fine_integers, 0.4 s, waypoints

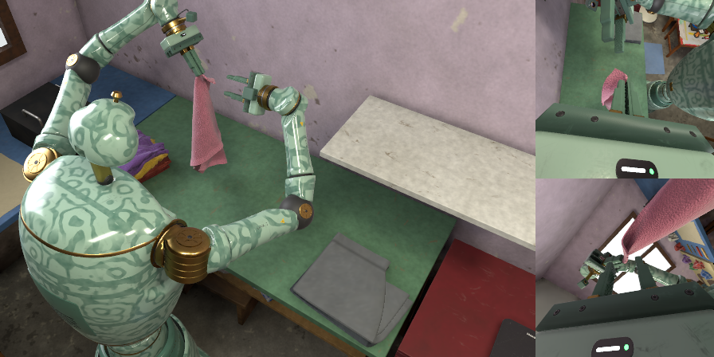R 547 -7 474, 1 99 -12, -51 -10 -86, 36. L 531 94 495, -12 -66 -74, -98 18 0, 3. Base. Camera -350 -753 1296, 57 39 -72, 56 -83 0
54745,-679,47412,-16418,4572,3914,3612,53066,9381,49486,16017,-19256,6245,285,0,0,0

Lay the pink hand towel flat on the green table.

54862,4885,46381,-16418,4571,3913,3312,53055,9388,49523,15994,-19273,6239,110,-3,2,1
